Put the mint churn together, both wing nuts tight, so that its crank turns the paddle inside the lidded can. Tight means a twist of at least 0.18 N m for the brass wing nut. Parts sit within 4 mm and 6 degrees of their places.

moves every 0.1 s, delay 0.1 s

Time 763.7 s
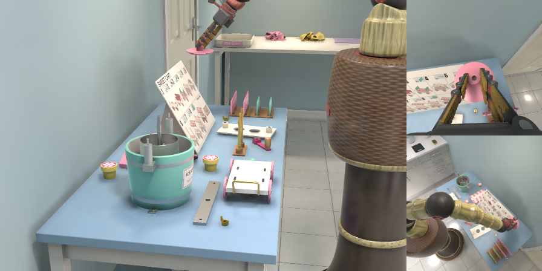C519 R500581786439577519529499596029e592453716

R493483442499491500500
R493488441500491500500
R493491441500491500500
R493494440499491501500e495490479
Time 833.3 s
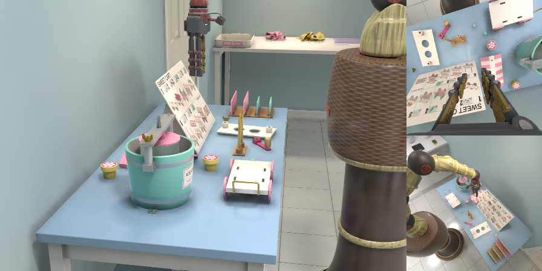C519 R498586679500600499461499408038e574445664

R518505555501493500500
R517507555501493500500
R516510555501494500500
R515514553501494500500
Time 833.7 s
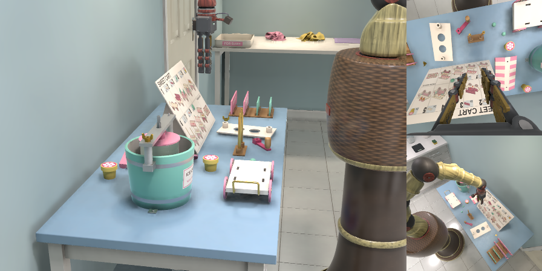C519 R505589702500600499471499404038e576446676

R515517552501493500500
R515520551501492500500
R516522550501492500500
R515524548501492500500
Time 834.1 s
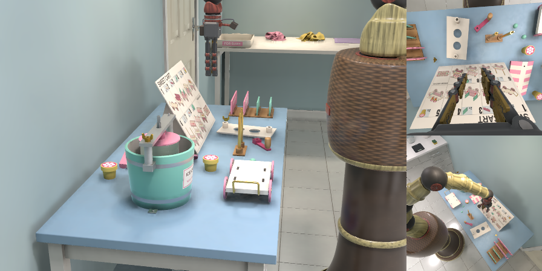C519 R511597724500600499481499402038e576451688

R514526547501492500500
R514528546501492500500
R515529546501492500500
R514530545501491500500
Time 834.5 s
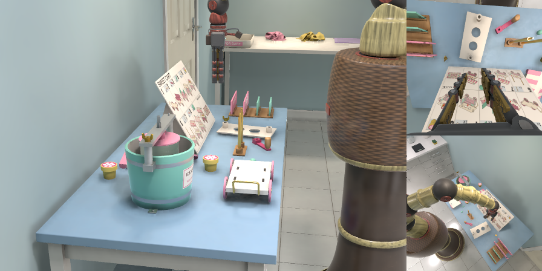C519 R517609744501600499492499400038e575461702

R514531544501491500500
R513532543501492501500
R513533542501493501500
R513535541502495501500
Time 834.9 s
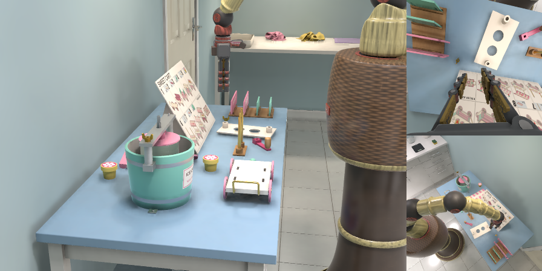C519 R522623763500600499504499400038e575473715

R512536539502497500500
R510535533
R507532525501501500500
R504525514
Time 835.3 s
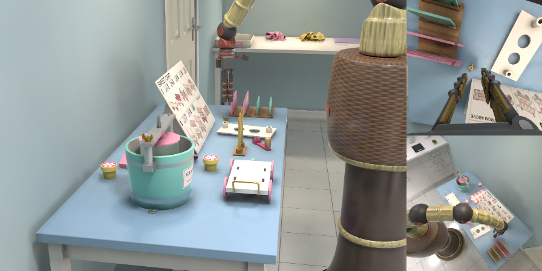C519 R527639778501600499509499400038e576489726

R502518504
R501508499501500501500
hold
hold
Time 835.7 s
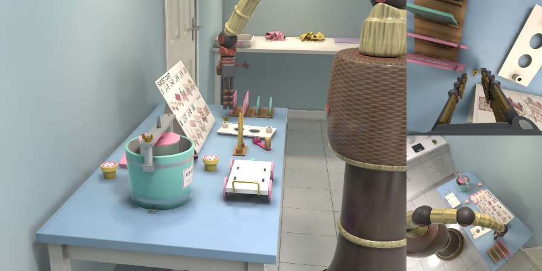C519 R528646781501600500508500400038e576498729

hold
hold
hold
R500498498
R500498496
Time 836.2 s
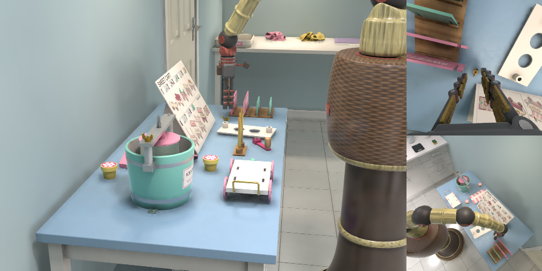C519 R528646781500600500508500400038e576497729

hold
hold
hold
R498512498500499500490
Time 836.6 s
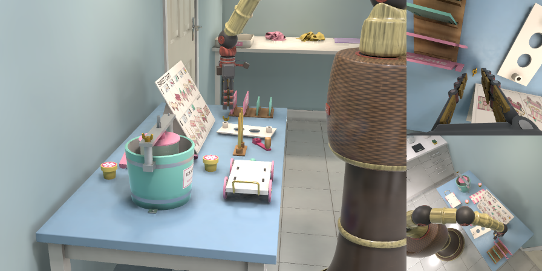C519 R528646780500600500508500400038e576497729

R496525496500498500500
R497532495500498500500
R498526497
R501518498
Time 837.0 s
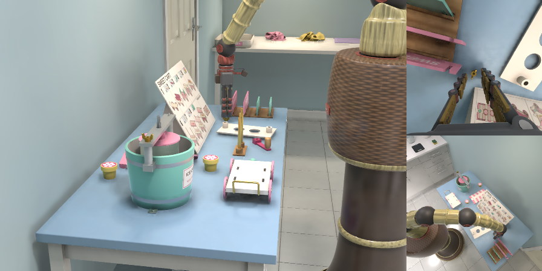C519 R526656779501600500510500400036e574505729

R502510498
hold
R501499499
hold
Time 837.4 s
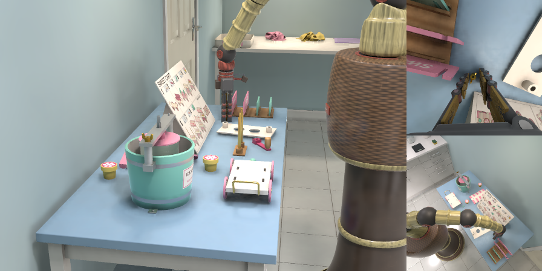C519 R526660779500600500510500400028e573510730

hold
R501498499500499500472
hold
R501498499
hold
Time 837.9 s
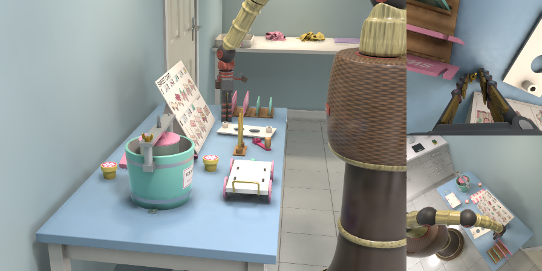C519 R526660779500600500511500401026e573510730

hold
hold
hold
hold
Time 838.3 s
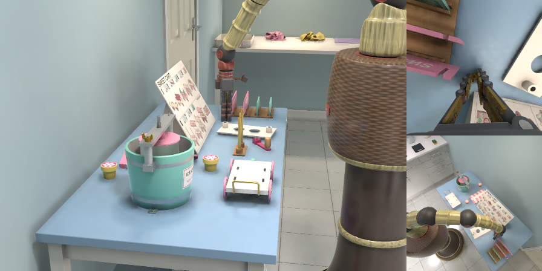C519 R526660779500600500511500401014e573510730

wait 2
R500485497
R498473492500498500500
R494464478500493500500
R491467462500487500500
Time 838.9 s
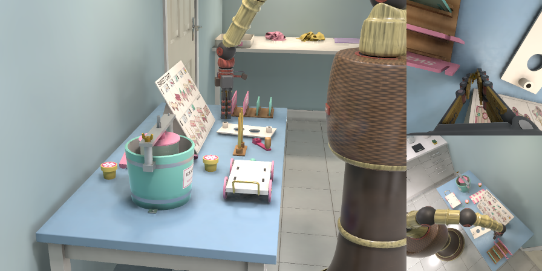C519 R525655778500600500512500401014e573505728

R487470452500481500500
R486474448500476499500
R485477447499472499500
R485478447499470500500
